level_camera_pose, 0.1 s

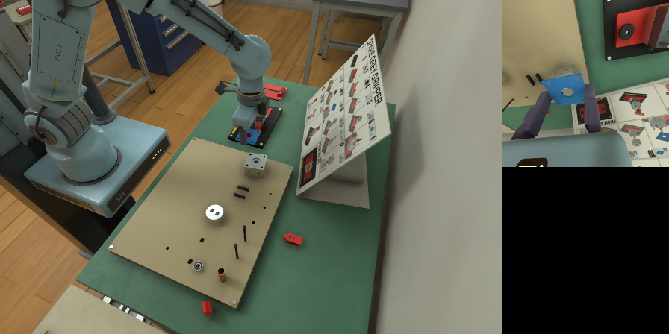R -7 493 551, 0 100 0, 34 0 94, 53. Base. Camera 602, -1 77 64, 100 2 0
R498623388500600500534500594053 B500500500

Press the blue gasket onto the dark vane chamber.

R500622400500600500536500593043
